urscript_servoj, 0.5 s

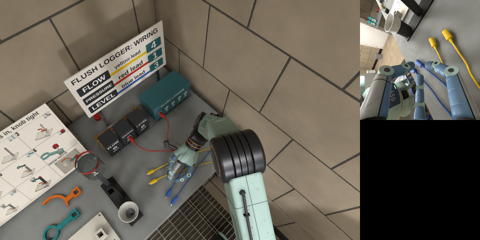R joints 33 42 99 44 75 22, 402 -91 65, -5 77 -64, 8 -64 -77, 26, tips 0 -21 146, 18 11 147, -18 11 147. Torso joints 280. Base. Camera 200 61 995, 34 -33 -88, -72 -70 -1
servoj([0.5717, 0.7298, 1.7322, 0.7594, 1.3107, 0.3822])
rq_move(208)
set_thumb([0.000, -0.021, 0.146])
set_index([0.018, 0.011, 0.147])
set_middle([-0.018, 0.011, 0.147])
set_torso([0.280])
set_base([0.000, 0.000, 0.0000])

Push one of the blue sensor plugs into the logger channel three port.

servoj([0.5279, 0.7724, 1.6839, 0.6737, 1.3426, 0.3719])
rq_move(209)
set_index([0.019, 0.011, 0.147])
set_middle([-0.018, 0.011, 0.146])
set_base([0.000, 0.000, 0.0001])
